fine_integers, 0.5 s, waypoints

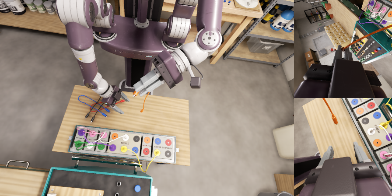R 422 -40 134, 16 60 -78, 96 -28 -1, 66. L 501 33 492, 51 -74 -44, 16 58 -80, 11. Base. Camera 706 28 873, -42 6 -90, -8 99 11
42189,-3996,13361,-21123,-15789,-7228,6555,50137,3257,49189,-1361,22728,-12211,1147,0,0,0

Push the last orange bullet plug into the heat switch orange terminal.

42191,-3985,13362,-21123,-15791,-7231,6555,50136,3241,49194,-1361,22728,-12211,0,0,0,2
